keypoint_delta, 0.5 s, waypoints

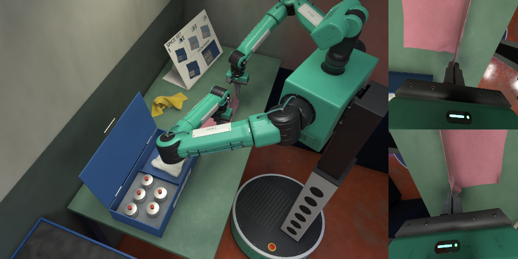R 224 1175 1194, 8 100 -3, -92 9 37, 2. L 119 1175 952, 8 100 -3, 93 -8 -37, 2. Base. Camera 2135, -1 78 62, 100 1 0

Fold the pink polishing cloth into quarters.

R444515524515495493524497490 L442514523496500500505499497 B500500500
